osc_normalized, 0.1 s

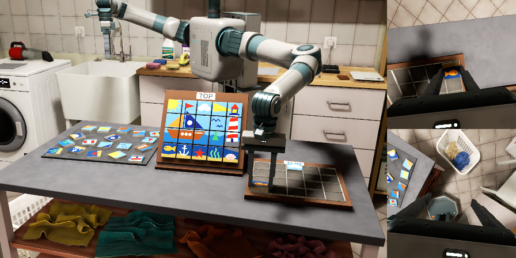R 509 -278 301, 0 0 -100, -35 -94 0, 128. L 404 809 40, 0 0 -100, 74 -68 0, 51. Base. Camera 1128 1608 610, -48 -81 -35, -86 51 0

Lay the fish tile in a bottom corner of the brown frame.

[0.000, 0.000, 0.000, 0.000, 0.000, 0.000, -1.00, -0.001, 0.000, 0.002, 0.000, 0.000, 0.000, -0.03, 0.000, 0.000, 0.000]
